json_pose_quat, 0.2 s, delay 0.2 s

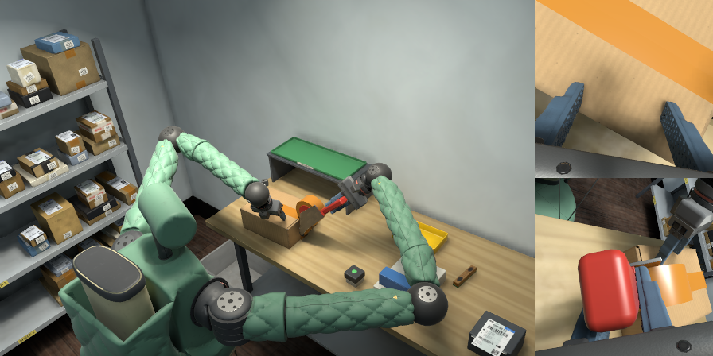R 650 -186 215, -55 62 -56, 0 67 74, 22. L 586 49 120, 48 16 -86, 31 -95 0, 72. Base. Camera -503 -1059 1305, 59 60 -54, 65 -75 -12
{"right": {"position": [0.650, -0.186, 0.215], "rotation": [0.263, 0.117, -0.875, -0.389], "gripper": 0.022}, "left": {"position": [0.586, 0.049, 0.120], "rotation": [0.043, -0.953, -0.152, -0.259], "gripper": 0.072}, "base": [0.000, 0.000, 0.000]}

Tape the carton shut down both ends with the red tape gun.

{"right": {"position": [0.651, -0.162, 0.239], "rotation": [0.266, 0.104, -0.893, -0.348], "gripper": 0.000}, "left": {"position": [0.586, 0.048, 0.116], "rotation": [0.042, -0.954, -0.150, -0.255], "gripper": 0.073}}
